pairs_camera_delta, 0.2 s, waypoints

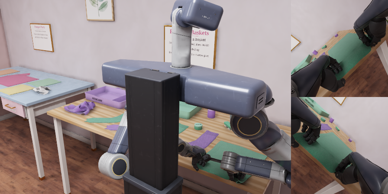R 390 359 1187, 15 85 51, 47 -51 72, 0, tips 14 40 124, 20 53 126, 4 56 125, -13 49 122, -27 50 109. L 263 334 1276, 19 86 46, -74 44 -51, 24, tips 15 -27 124, 21 -66 125, 4 -66 125, -12 -67 122, -27 -68 109. Base. Camera 751, -2 -95 -32

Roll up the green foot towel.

R: position x=+0 y=+1 z=+1 rotation rx=-0.1 ry=+0.0 rz=+0.1 thumb thumb_x=+4 thumb_y=+22 thumb_z=-10 index index_x=+0 index_y=-13 index_z=-6 middle middle_x=+0 middle_y=-7 middle_z=-3 ring ring_x=+0 ring_y=+0 ring_z=-1 little little_x=+0 little_y=+1 little_z=+0 | L: position x=+0 y=+0 z=+0 rotation rx=-0.1 ry=+0.0 rz=+0.1 grip=-4 thumb thumb_x=+0 thumb_y=-5 thumb_z=+0 index index_x=+0 index_y=+3 index_z=+0 middle middle_x=+0 middle_y=+4 middle_z=+0 ring ring_x=+0 ring_y=+6 ring_z=+0 little little_x=+0 little_y=+5 little_z=+0 | base forward=+0 left=+0 turn_left=+0.0
